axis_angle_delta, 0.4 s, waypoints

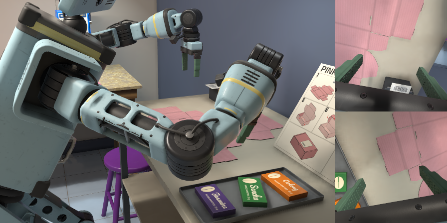R 509 -281 136, -12 42 -90, 9 91 41, 110. L 593 221 174, 0 1 -100, 0 100 1, 110. Base. Camera 33 -1086 494, 31 89 -33, 94 -34 -1

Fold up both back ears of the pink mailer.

right position: 8.7 9.0 3.7; rotation: -0.94 -0.31 0.15 25.2
left position: 0.0 0.0 0.0
base: 0.0 0.0 0.0
